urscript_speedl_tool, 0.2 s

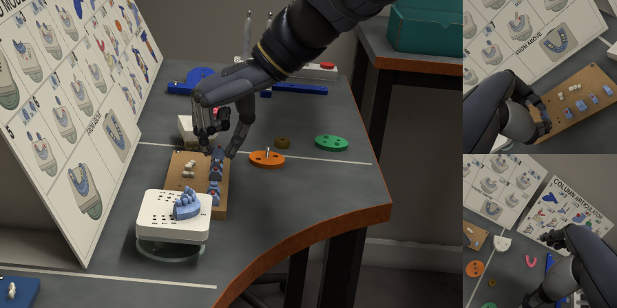R 129 161 1171, 0 100 0, -98 0 17, 96, tips 15 -12 123, 21 106 124, 4 106 125, -13 107 122, -28 104 102. L 14 397 967, -2 100 0, 100 2 -3, 7, tips 15 -29 124, 16 -58 126, 7 -45 65, -10 -41 58, -22 -41 52. Camera 472, 3 39 92, 100 -9 0

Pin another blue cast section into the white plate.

speedl(in_tool([0.000, 0.000, 0.000, 0.00, 0.00, 0.00]), a=5) # right
rq_move(0) # right
set_thumb([0.000, 0.000, 0.000]) # right
set_index([0.000, 0.000, 0.000]) # right
set_middle([0.000, 0.000, 0.000]) # right
set_ring([0.000, 0.000, 0.000]) # right
set_little([0.000, 0.000, 0.000]) # right
speedl(in_tool([-0.018, -0.011, -0.072, -0.04, -0.04, -0.39]), a=5) # left
rq_move(255) # left
set_thumb([0.000, 0.000, 0.000]) # left
set_index([0.000, 0.000, 0.000]) # left
set_middle([0.000, 0.000, 0.000]) # left
set_ring([0.000, 0.000, 0.000]) # left
set_little([0.000, 0.000, 0.000]) # left
